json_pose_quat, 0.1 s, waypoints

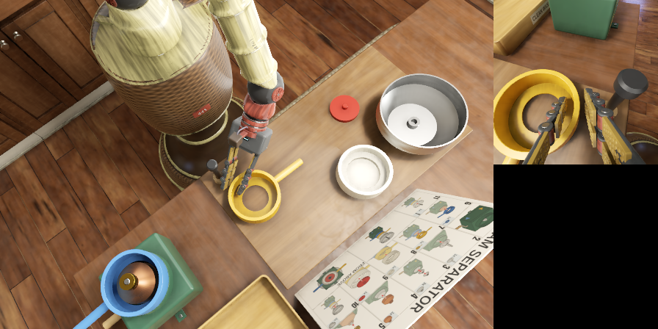R 469 -55 49, 30 -61 -73, -89 -45 1, 30. Camera 764 -96 939, -34 10 -94, 54 83 -11
{"arm": {"position": [0.469, -0.055, 0.049], "rotation": [0.195, 0.793, -0.485, 0.311], "gripper": 0.030}}

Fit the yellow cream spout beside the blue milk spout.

{"arm": {"gripper": 0.000}}
